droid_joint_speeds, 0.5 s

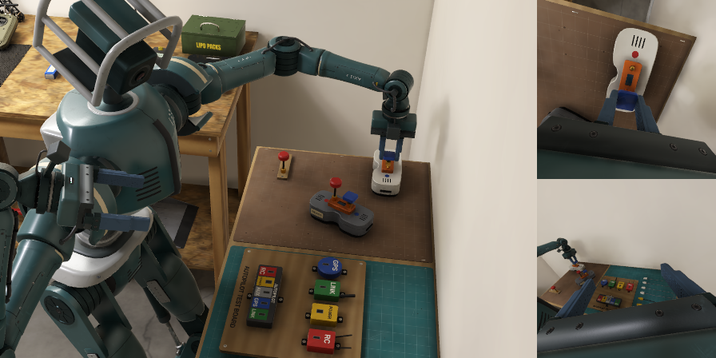R joints 24 69 59 139 -64 90 20, 261 -279 461, 79 54 -29, 58 -81 8, 110. L joints 88 66 -92 67 -89 86 105, 496 514 98, 0 0 -100, 97 24 0, 29. Torso joints 412. Base. Camera 774 -985 1162, -30 73 -61, 92 39 1

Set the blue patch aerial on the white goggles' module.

[0.00, 0.00, 0.00, 0.00, 0.00, 0.00, 0.00, 0.00, -0.02, 0.00, 0.00, -0.01, 0.00, -0.02, -0.14, 0.79, 0.000, 0.000, 0.000, 0.000]
